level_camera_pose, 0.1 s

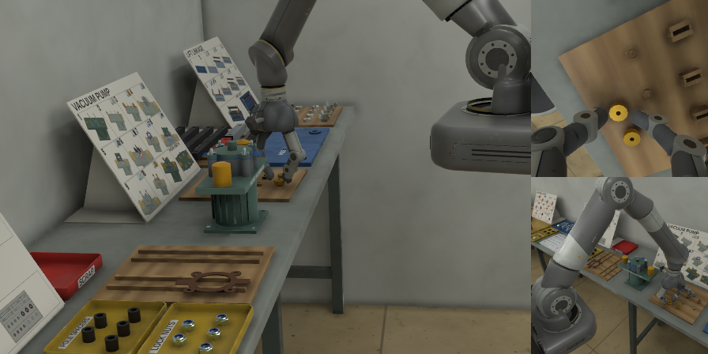R 2 498 1797, 0 100 0, -77 0 64, 29, tips 0 -27 175, 30 125 157, 0 25 178, -30 124 158. Base. Camera 541, -2 27 96, 100 6 0
R500625699500600500423500564029t500500500i500500500m500500500r500500500 B500500500

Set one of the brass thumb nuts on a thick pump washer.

R500627699500600500423500564028t500500501m500499499r500501499
